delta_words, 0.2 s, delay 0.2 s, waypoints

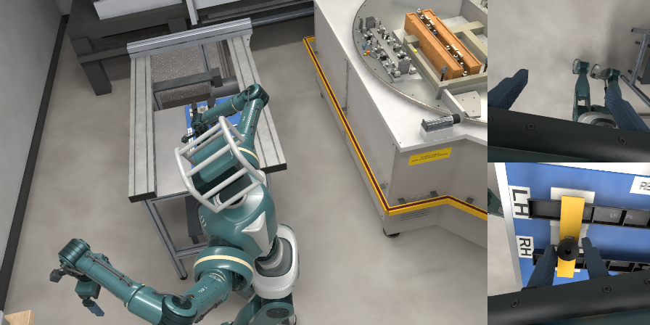R -367 1480 1439, 2 100 0, -47 0 88, 37. L -547 1113 581, 0 100 0, 7 0 100, 110. Base. Camera 1560, -10 73 68, 99 14 0

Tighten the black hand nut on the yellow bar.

R down 1 tipnear 1 ccw 56 L right 0 B501500500
